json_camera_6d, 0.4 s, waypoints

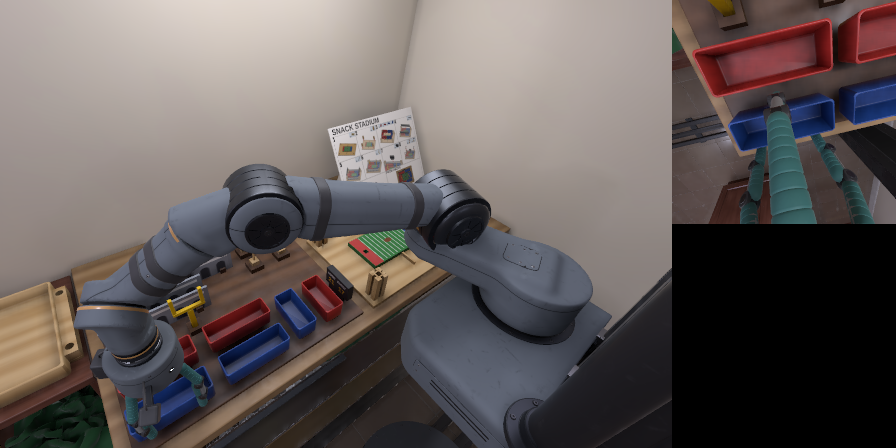R -305 338 623, -5 77 63, 37 -57 73, 89. Base. Camera 719, 6 -77 -63
{"arm": {"position": [-0.305, 0.338, 0.623], "rotation": [-0.926, -0.275, 0.259, 0.374, -0.571, 0.731], "gripper": 0.089}, "base": [0.000, 0.000, 0.000]}

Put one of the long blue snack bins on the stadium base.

{"arm": {"position": [-0.305, 0.338, 0.623], "rotation": [-0.926, -0.276, 0.258, 0.374, -0.570, 0.732], "gripper": 0.069}, "base": [0.000, 0.000, 0.000]}
